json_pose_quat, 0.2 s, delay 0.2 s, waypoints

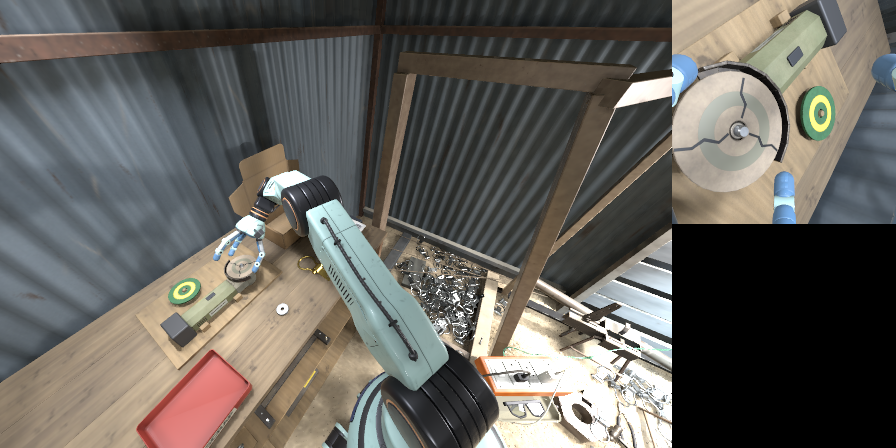R 590 54 145, -15 78 -60, 80 46 39, 124, tips 0 -70 147, 61 35 147, -60 35 147. Base. Camera 30 151 720, 52 -52 -67, -71 -71 0
{"arm": {"position": [0.590, 0.054, 0.145], "rotation": [0.259, -0.374, -0.814, -0.361], "gripper": 0.124, "thumb": [0.000, -0.070, 0.147], "index": [0.061, 0.035, 0.147], "middle": [-0.060, 0.035, 0.147]}, "base": [0.000, 0.000, 0.000]}

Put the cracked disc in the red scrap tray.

{"arm": {"position": [0.591, 0.053, 0.122], "middle": [-0.061, 0.035, 0.147]}}
